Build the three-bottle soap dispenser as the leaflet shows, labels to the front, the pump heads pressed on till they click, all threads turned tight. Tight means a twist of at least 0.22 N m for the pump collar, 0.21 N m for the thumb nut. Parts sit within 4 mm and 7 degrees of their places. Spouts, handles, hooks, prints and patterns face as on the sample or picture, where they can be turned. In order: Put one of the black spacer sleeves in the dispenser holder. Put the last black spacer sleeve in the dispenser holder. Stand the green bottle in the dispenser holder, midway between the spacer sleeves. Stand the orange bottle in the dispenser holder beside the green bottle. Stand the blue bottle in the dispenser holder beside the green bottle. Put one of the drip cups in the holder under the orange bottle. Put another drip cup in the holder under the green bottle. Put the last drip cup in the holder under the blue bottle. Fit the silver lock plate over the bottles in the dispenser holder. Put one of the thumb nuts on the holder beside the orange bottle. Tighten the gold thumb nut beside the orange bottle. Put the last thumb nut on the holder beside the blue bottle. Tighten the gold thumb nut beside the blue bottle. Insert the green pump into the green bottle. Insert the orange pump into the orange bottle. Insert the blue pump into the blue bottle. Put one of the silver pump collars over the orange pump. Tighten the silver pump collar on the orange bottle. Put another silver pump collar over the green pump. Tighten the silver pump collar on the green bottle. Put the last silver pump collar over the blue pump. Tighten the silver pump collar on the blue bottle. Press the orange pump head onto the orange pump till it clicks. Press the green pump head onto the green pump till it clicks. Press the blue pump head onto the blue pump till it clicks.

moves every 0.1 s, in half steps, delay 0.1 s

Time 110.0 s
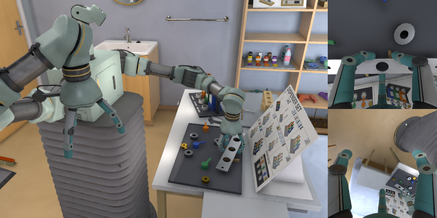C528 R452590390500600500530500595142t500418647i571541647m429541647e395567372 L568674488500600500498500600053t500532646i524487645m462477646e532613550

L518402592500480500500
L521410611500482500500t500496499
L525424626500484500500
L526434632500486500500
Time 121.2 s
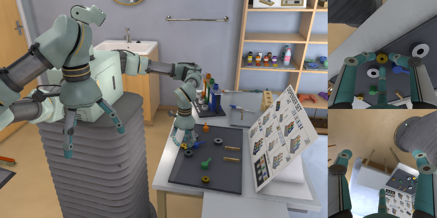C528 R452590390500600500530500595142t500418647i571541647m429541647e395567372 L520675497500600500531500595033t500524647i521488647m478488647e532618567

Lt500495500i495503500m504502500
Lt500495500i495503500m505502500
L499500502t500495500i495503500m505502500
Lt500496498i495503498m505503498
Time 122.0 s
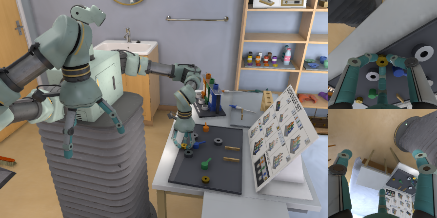C528 R452590390500600500530500595142t500418647i571541647m429541647e395567372 L520677497500600500531500595023t500519646i517490646m482490646e532619567

L498490506500494500500m515508492
L502482521500482500500i484509491
L503472547500470500500
L507464579500460500500
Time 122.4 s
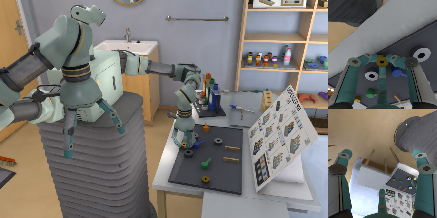C528 R452590390500600500530500595142t500418647i571541647m429541647e395567372 L521675500500600500523500597023t500519646i517490646m482490646e531619569

L510458610500458500500
L513454630500462500500
L513452640500468500500
L513452640500470500500
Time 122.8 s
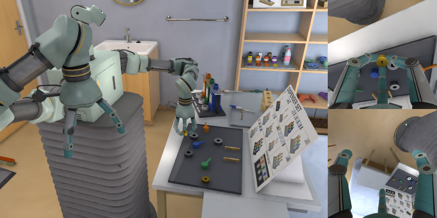C528 R452590391500600500530500595142t500418647i571541647m429541647e395567372 L523668520500600500500500600023t500519646i517490646m482490646e528615589

L513454640501468498500
L516454639501464498500
L517452640500460500500
L520452640500458500500
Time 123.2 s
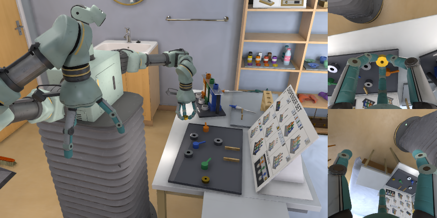C528 R452590390500600500530500595142t500418647i571541647m429541647e395567372 L525661543501600500480500598023t500519646i517490646m482490646e517609612

L524452638500456500500
L528454636500456500500
L534454635502456501500
L536454634502454501500
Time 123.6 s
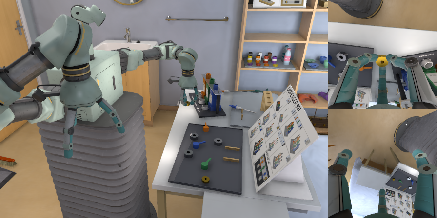C528 R452590391500600500530500595142t500418647i571541647m429541647e395567372 L530653566500600500456500590023t500519646i517490646m482490646e501604630

L540452632501454498500
L545452633501454498500
L549452631501456498500
L553454629501456498500
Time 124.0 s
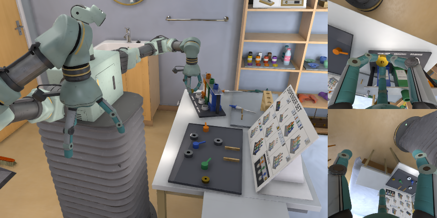C528 R452590391500600500530500595142t500418647i571541647m429541647e395567372 L537645588500600500434500575023t500519646i517490646m482490646e490599638

L557452627501456498500
L559454624500458500500
L562454623500460500500
L565458623501462498500
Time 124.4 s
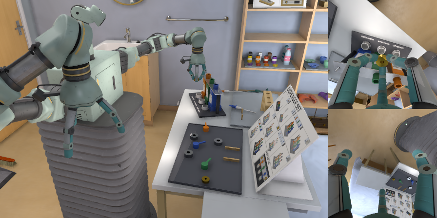C528 R452590391500600500530500595142t500418647i571541647m429541647e395567372 L548638610500600500417500556023t500519646i517490646m482490646e487597640

Re501500498 L565460623503462500500e526482484
L564470620503460500500
L560480615503456500500
L554500600501454498500
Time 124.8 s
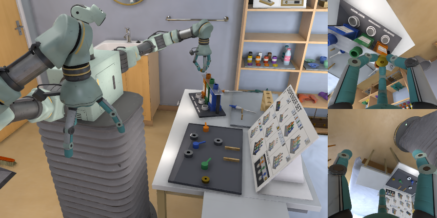C528 R452590391500600500530500595142t500418647i571541647m429541647e395567372 L558633630500600500406500535023t500519646i517490646m482490646e491595637

L543516580501452498500
L529528555501456498500e524500480
L516532529503466500500
L505524513504478498500
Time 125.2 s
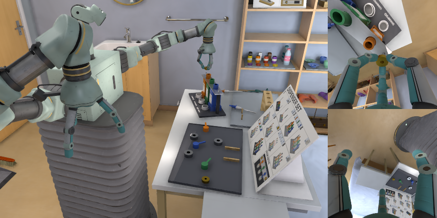C528 R452590391500600500530500595142t500418647i571541647m429541647e395567372 L565637642500600500401500510023t500519646i517490646m482490646e496594634

hold
L498502499501496498500
Li484510491m516507492
hold
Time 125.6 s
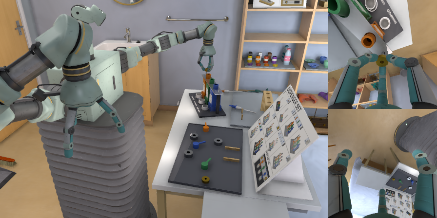C528 R452590391500600500530500595142t500418647i571541647m429541647e395567372 L565639642501600501400501506023t500519646i517490646m482490646e496595634

hold
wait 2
L497496498
L495496497
hold
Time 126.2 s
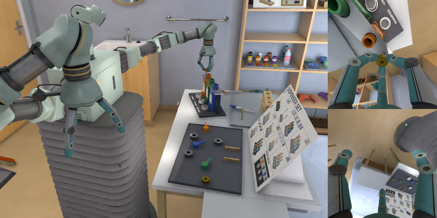C528 R452590391500600500530500595142t500418647i571541647m429541647e395567372 L565639642501600501400501506023t500519646i517490646m483489646e496595634

hold
Lm514508492
hold
hold
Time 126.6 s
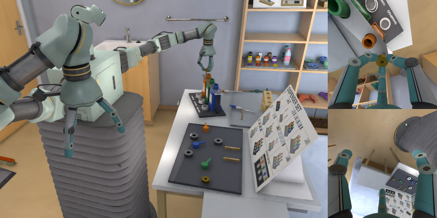C528 R452590391500600500530500595142t500418647i571541647m429541647e395567372 L565639642501600501400501506023t500519646i517490646m483490646e496595634

L496498499
L496502499500498500500
L494506501
L494510501
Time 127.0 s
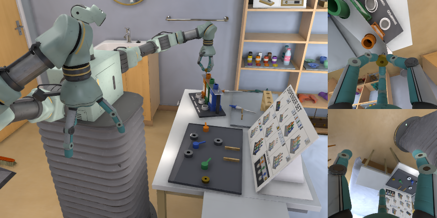C528 R452590391500600500530500595142t500418647i571541647m429541647e395567372 L564640642501600501400501505023t500519646i517490646m483490646e495595635

L494510501
L494510501
L496510499
L496512499
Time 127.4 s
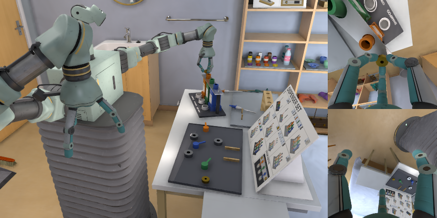C528 R452590391500600500530500595142t500418647i571541647m429541647e395567372 L564642642501600501400501505023t500519646i517490646m483490646e495596635

L497512498
L498510499
L498506499
hold
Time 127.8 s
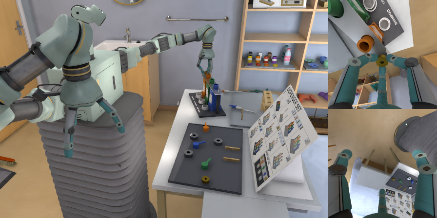C528 R452590391500600500530500595142t500418647i571541647m429541647e395567372 L564644642501600501400501505023t500518646i517490646m482490646e494597635

hold
L498498499
hold
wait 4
L497498500500544500500
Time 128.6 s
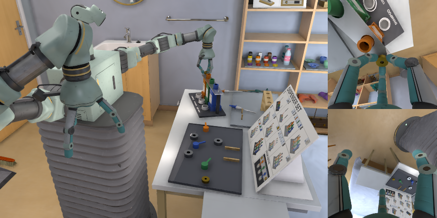C528 R452590391500600500530500595142t500418647i571541647m429541647e395567372 L564644642501600501400501505023t500518646i517490646m482490646e494597635

L497498500500590500500i483509491m514509493
L497498500500626500500
L499498502500638500500
L499498502503640500500i485511491m516507492
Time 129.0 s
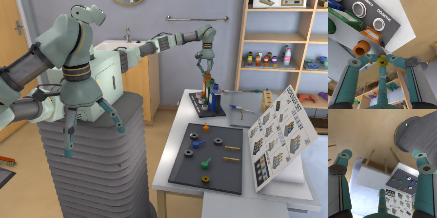C528 R452590391500600500530500595142t500418647i571541647m429541647e395567372 L564644642501600500414501551023t500518646i515489646m481491646e494596635

L499498502503640500500
L499498502503640500500
L500498500502642501500
L500498500500642500500
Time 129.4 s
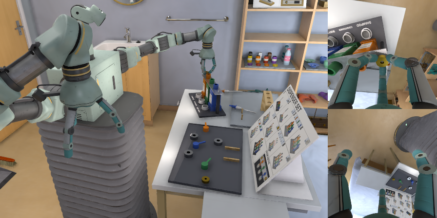C528 R452590391500600500530500595142t500418647i571541647m429541647e395567372 L564644642501600500478500598023t500518646i516489646m481490646e494596635

L500498500500642500500
L500498500500640500500
L500498500503640500500i485512492m517507493
L500498500503640500500
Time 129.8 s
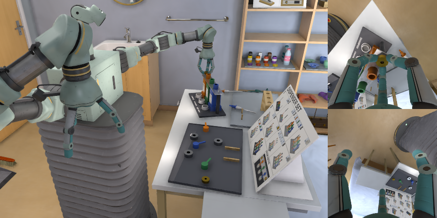C528 R452590391500600500530500595142t500418647i571541647m429541647e395567372 L564644642500600500556500583023t500518646i516489646m481490646e495595635

L500498500501642498500
L498500499500642500500
L498500499500642500500
L498500499503640500500
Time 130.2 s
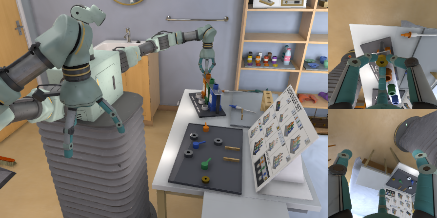C528 R452590391500600500530500595142t500418647i571541647m429541647e395567372 L564644642501600500599499516023t500518646i517490646m482490646e494594635

L498498499503640500500
L498498499503640500500
L498500499500640500500
L498500499500640500500
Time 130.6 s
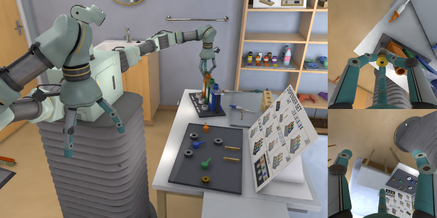C528 R452590391500600500530500595142t500418647i571541647m429541647e395567372 L564644642501600501580500439023t500518646i517490646m482490646e494593635

L498500499500642500500
L498500499502642501500
L498500499502642501500
L498500499502640501500e500488497
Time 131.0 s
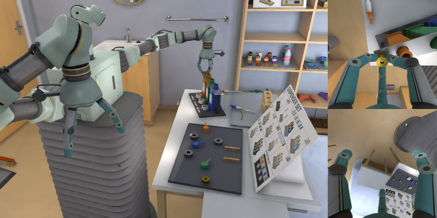C528 R452590391500600500530500595142t500418647i571541647m429541647e395567372 L564644642501600501510500401023t500518646i517490646m482490646e494592635

L497500500500634500500t500491496i488509493m512505494
L497500500500604500500t500497499i496503498m504502498
L497500500500566500500t500501500i501500500m499500500
L498500499500532500500t500502500i502499500m498499500
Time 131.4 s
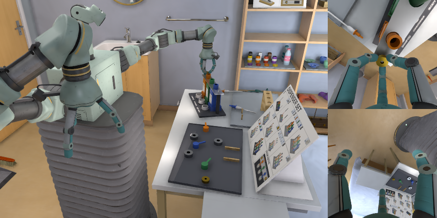C528 R452590391500600500530500595142t500418647i571541647m429541647e395567372 L564644642501600500443501418024t500519646i517489646m481490646e494591636

Lt500503500i503499500m498498500
hold
Li502499500
L496496499t500502500i502499500
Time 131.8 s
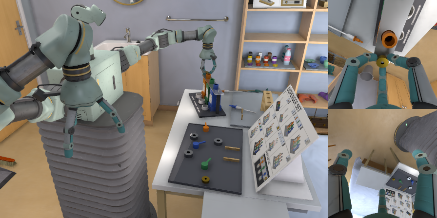C528 R452590391500600500530500595142t500418647i571541647m429541647e395567372 L564644642501600500436501424030t500522646i520488647m479488646e494591636

hold
L497490500500490500500
L497484500499476502500t500501500
L499480502499446502500
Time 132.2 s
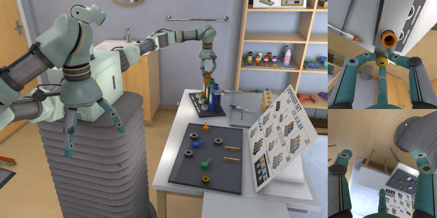C528 R452590391500600500530500595142t500418647i571541647m429541647e395567372 L564643642500600500439500420033t500524646i521487647m479488646e494591635

L497484500500408500500
L497490500500378500500
L496496499500362500500
L497498500500358500500
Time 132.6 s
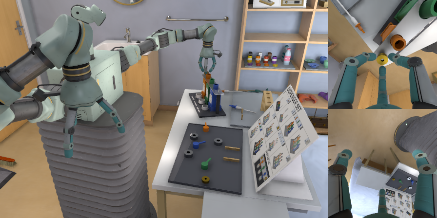C528 R452590391500600500530500595142t500418647i571541647m429541647e395567372 L564642642500600500495500400033t500524646i521487647m479488646e494591635

L497498500500356500500
L497496500500356500500
L497496498500356500500
L497496500500356500500
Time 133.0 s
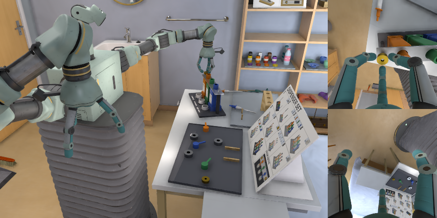C528 R452590391500600500530500595142t500418647i571541647m429541647e395567372 L564642642500600500571500429033t500524646i521487647m479488646e494592635

L498498499501356498500
L498498499500354500500
L497498498500354500500
L498496499500354500500
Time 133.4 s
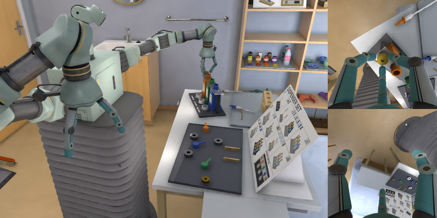C528 R452590391500600500530500595142t500418647i571541647m429541647e395567372 L564642642500600500600500506033t500524646i521487647m479488646e495593635

L498496499500356500500
L497496500500356500500
L496496499500356500500
L496496499500356500500
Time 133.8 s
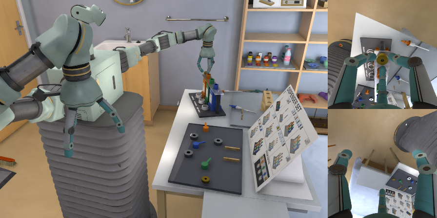C528 R452590391500600500530500595142t500418647i571541647m429541647e395567372 L564642642500600500563500578033t500524646i521487647m479488646e495594635

L498496499500356500500
L498498499500356500500
L498498499500354500500e505502496
L498498499500356500500
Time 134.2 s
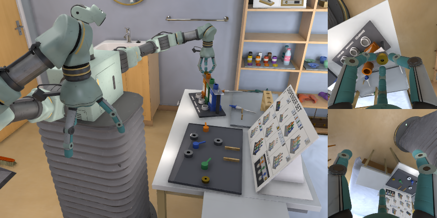C528 R452590391500600500530500595142t500418647i571541647m429541647e395567372 L564642642500600500484500599033t500524646i521487647m479488646e495596635

L497496500500356500500
L497496500500356500500
L497498500500354500500
L498498499500354500500
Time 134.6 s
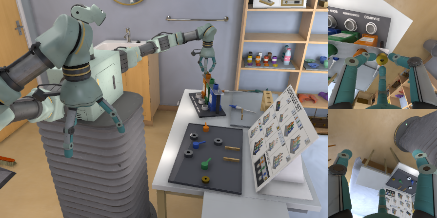C528 R452590391500600500530500595142t500418647i571541647m429541647e395567372 L564642642500600500416500554033t500524646i521487647m479488646e495596635

L497498498500356500500
L497500498500372500500t500496500i496503500m504502500
L496506499500402500500
L497510500t500496500i496503500m504502500
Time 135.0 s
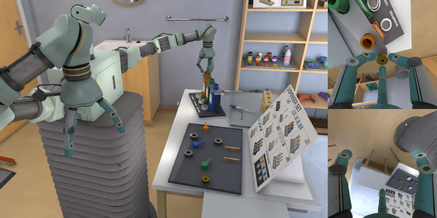C528 R452590391500600500530500595142t500418647i571541647m429541647e395567372 L564642642500600500402500482028t500522646i519489647m481489646e495598635

L497506500500492500500t500496500i496503500m500500501
L497502500500542500500t500499500i498501499m501501499
L498498499500588500500t500495498i492504496m508504497
L497498500500622500500t500491496i487508493m514507493
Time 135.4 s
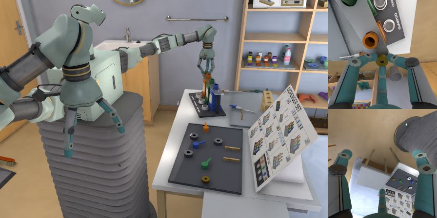C528 R452590391500600500530500595142t500418647i571541647m429541647e395567372 L564644642500600500400500494025t500520647i517489647m481490647e495598635

L497498500500638500500t500492496i489508494m513506494
L497498500500644500500
L498498499500644500500m512504495
L498496499500646500500i490508495
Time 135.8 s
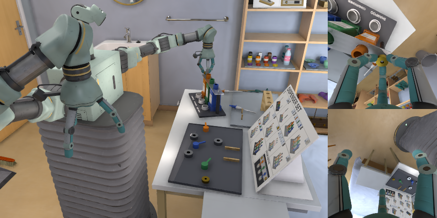C528 R452590391500600500530500595142t500418647i571541647m429541647e395567372 L564644642500600500427500568023t500519646i517489646m482491646e495597635

L497496498500646500500t500492497i488509494m514505494
L496496499500646500500
L496498499500644500500t500490496i486510493m515506493
L496496499500644500500t500489495i486510492m516506492
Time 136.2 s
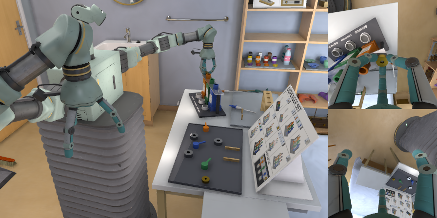C528 R452590391500600500530500595142t500418647i571541647m429541647e395567372 L564644642500600500502500600023t500519646i517490646m482491646e495596635

L496496499500644500500i485511492m517507492
L496496499500644500500
L496498499500644500500m517506492
L497498500500644500500
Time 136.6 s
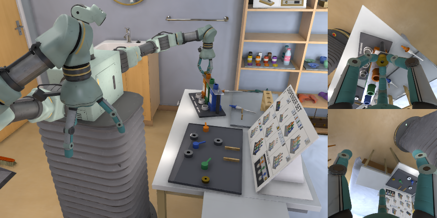C528 R452590391500600500530500595142t500418647i571541647m429541647e395567372 L564644642500600500575500566023t500519646i517490646m482491646e495595635

L497498500500646500500
L497496500500646500500
L497496500500646500500
L497498500500644500500
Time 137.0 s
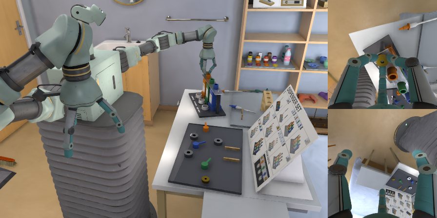C528 R452590391500600500530500595142t500418647i571541647m429541647e395567372 L564644642500600500599500488023t500519646i517490646m482491646e495594635

L497498500500644500500
L497498500500644500500
L497496500500646500500
L497496500500646500500e500488497
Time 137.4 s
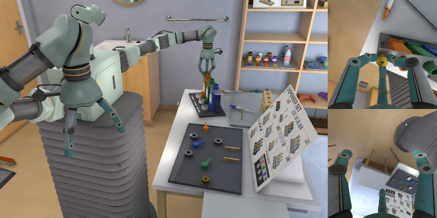C528 R452590391500600500530500595142t500418647i571541647m429541647e395567372 L564644642500600500558500418023t500519646i517490646m483491646e494593635

L497498500500646500500
L497498500500644500500
L497498500500644500500
L497498500500628500500t500494497i492505496m509503496
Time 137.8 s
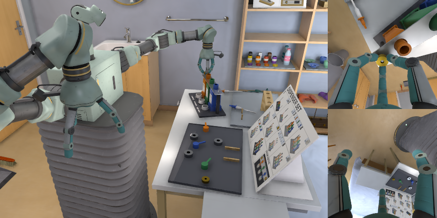C528 R452590391500600500530500595142t500418647i571541647m429541647e395567372 L564644642500600500478500403023t500519646i517491646m483490646e494592635

L497496500500598500500t500501500i499500500m500501500
L498496499500562500500t500502500i501499500m499499500
L498498499500532500500t500503500i502499500m497498500
hold
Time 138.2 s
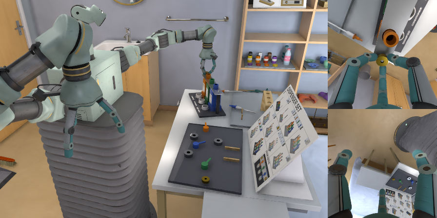C528 R452590391500600500530500595142t500418647i571541647m429541647e395567372 L564644642500600500437500422027t500522646i519489647m481490646e494591635

hold
Li501500500
Li502499500
L497494500500496500500t500501500m499499500
L498490499500484500500i501499500
L498484499500464500500
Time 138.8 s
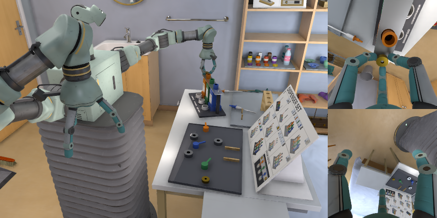C528 R452590391500600500530500595142t500418647i571541647m429541647e395567372 L564644642500600500436500423032t500524646i521488647m479488646e494591635

L498484499500426500500
L497488500500392500500
L496494499500368500500t500501501
L496498499500360500500
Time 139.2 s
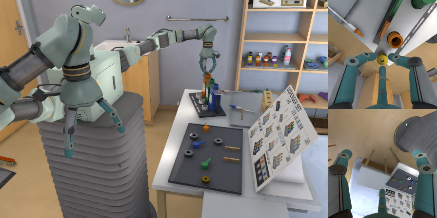C528 R452590391500600500530500595142t500418647i571541647m429541647e395567372 L564642642500600500475500403032t500524646i521488647m479488646e494591635

L498498499500356500500
L498496499500356500500
L498496499500356500500
L497496500500356500500
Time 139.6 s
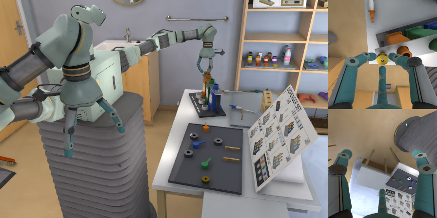C528 R452590391500600500530500595142t500418647i571541647m429541647e395567372 L564642642500600500555500416033t500525647i521488647m479488646e495592635

L497498500500356500500
L497498500500354500500
L497498498500354500500
L497496498500354500500
